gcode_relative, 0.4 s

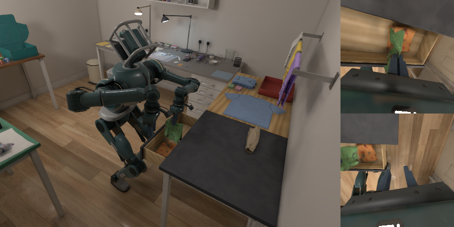R 400 -304 977, 1 0 -100, 25 -97 0, 36. L 368 -2 824, 0 -24 -97, -1 -97 24, 3. Base. Camera 813 -915 1592, -38 73 -57, 86 50 6

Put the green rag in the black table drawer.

T2 G91 G1 X3.2 Y-0.1 Z-7.1 A-1.0 B0.0 C0.0 S0.0
